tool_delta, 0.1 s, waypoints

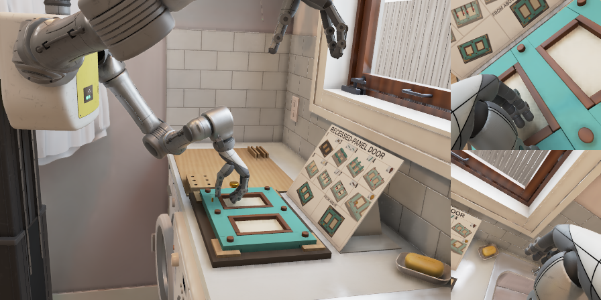R 156 32 840, 0 100 0, 100 0 -5, 104, tips 9 -10 133, 25 112 135, 7 113 135, -11 113 131. L 26 489 1176, -33 94 -7, -92 -34 -20, 35, tips 14 -26 134, 25 -77 135, 7 -76 135, -12 -77 132. Base. Camera 560, 1 28 96, 100 -5 0

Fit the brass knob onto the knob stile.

R500500500500499499500 L482499479500500500501t500501500i500499500m500500500r500499500 B500500500
